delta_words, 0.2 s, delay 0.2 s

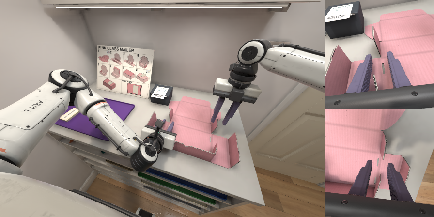R 238 348 302, -6 99 -9, 94 2 -35, 34. L 28 427 350, 31 44 84, 94 -1 -34, 34. Base. Head 17 43. Camera 452, 0 68 73, 100 0 0

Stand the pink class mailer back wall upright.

R right 21 down 49 away 56 tipnear 6 tipleft 1 L left 1 down 4 away 2 tipaway 1 open 1 B500500500 E500500
